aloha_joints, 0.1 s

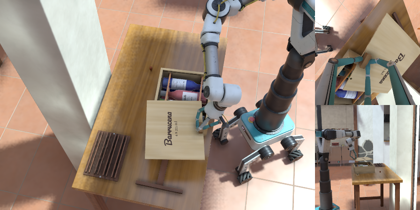R joints 91 -1 -105 68 -105 78 -83, 600 124 161, 32 -14 -94, 86 -37 35, 9, tips 0 -24 197, 3 3 199, -3 3 199. Torso joints 474. Base. Camera 1033 775 1611, -18 -49 -85, -92 38 -3
[1.582, -0.015, -1.829, 1.191, -1.830, 1.358, -1.457, 0.05, 0.000, -0.024, 0.197, 0.003, 0.003, 0.199, -0.003, 0.003, 0.199, 0.474, 0.000, 0.000, 0.000]

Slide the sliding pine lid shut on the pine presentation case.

[1.585, -0.007, -1.831, 1.205, -1.835, 1.357, -1.448, 0.37, 0.000, 0.016, 0.181, -0.044, -0.026, 0.164, 0.044, -0.026, 0.164, 0.474, 0.000, -0.001, 0.000]
